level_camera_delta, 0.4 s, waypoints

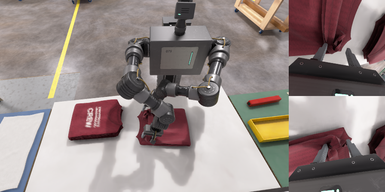R -3 908 375, -34 94 0, -94 -34 1, 60. L -2 906 572, -37 93 0, -93 -37 1, 60. Base. Camera 956, -2 79 62, 100 3 0

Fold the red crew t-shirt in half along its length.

R486500499500500500500 L487500500500500502500
